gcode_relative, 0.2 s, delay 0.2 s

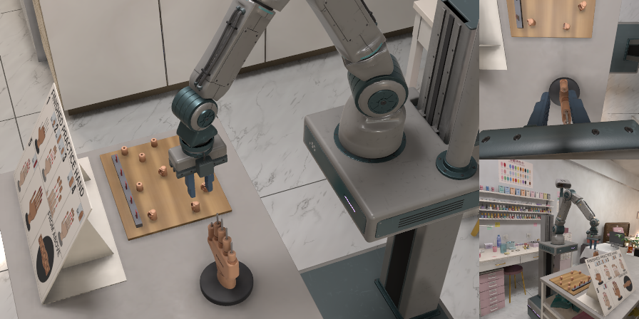R 483 36 228, 0 1 -100, -100 -9 0, 29. Base. Camera 796 1143 1470, -24 -66 -71, -93 35 -1

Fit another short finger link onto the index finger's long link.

G91 G1 X8.0 Y-48.7 Z-22.0
